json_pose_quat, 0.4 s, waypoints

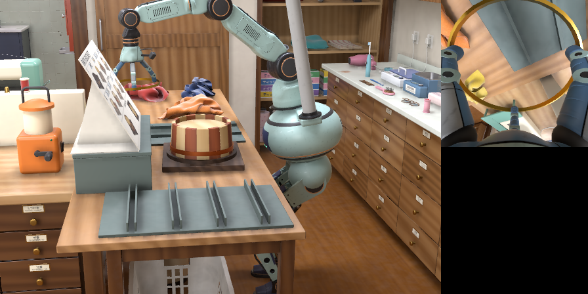R 562 176 181, -3 -1 -100, 78 62 -3, 142, tips 0 -92 140, 80 46 140, -80 47 140. Base. Camera 241 2423 633, -1 -95 -30, -100 1 0
{"arm": {"position": [0.562, 0.176, 0.181], "rotation": [0.010, -0.436, -0.900, 0.011], "gripper": 0.142, "thumb": [0.000, -0.092, 0.140], "index": [0.080, 0.046, 0.140], "middle": [-0.080, 0.047, 0.140]}, "base": [0.000, 0.000, 0.000]}

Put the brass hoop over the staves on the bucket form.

{"arm": {"position": [0.510, 0.249, 0.210], "rotation": [0.013, -0.346, -0.938, 0.021], "thumb": [0.000, -0.105, 0.132], "index": [0.094, 0.056, 0.128], "middle": [-0.094, 0.056, 0.129]}}
